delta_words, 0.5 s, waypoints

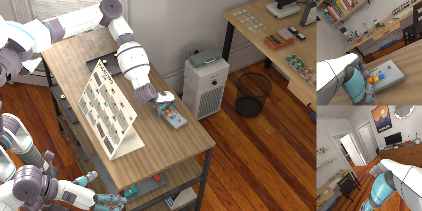R -139 1190 678, 60 58 55, 69 -4 -72, 119, tips 21 -14 152, 30 130 154, 6 130 155. L 84 1670 1419, 6 100 4, -74 7 -67, 14, tips 24 -34 133, 26 -83 135, 9 -54 92. Base. Camera 1702, 2 75 66, 100 -2 0

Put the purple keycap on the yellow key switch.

R right 0t500500500 L left 5 up 35 away 5t500500500i500500500m500500500 B500500500
